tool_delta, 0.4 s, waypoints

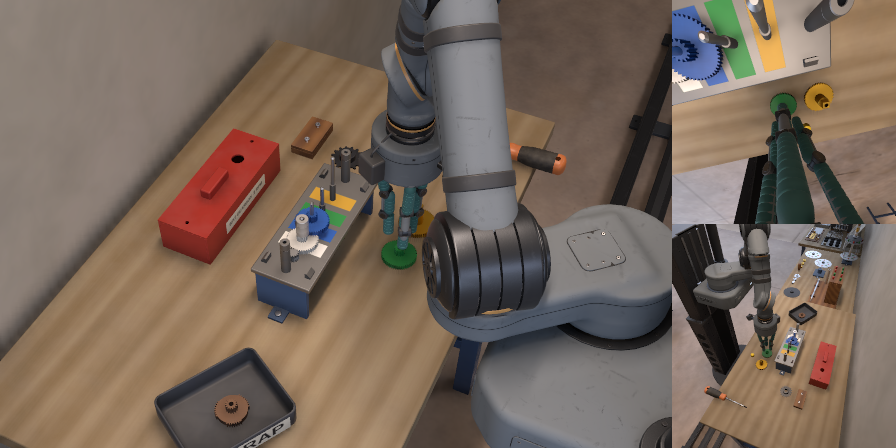R 99 997 891, 0 100 0, -8 0 100, 24. Base. Camera 1059, 0 74 67, 100 0 0

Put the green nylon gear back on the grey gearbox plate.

R500501535500500500500 B500500500
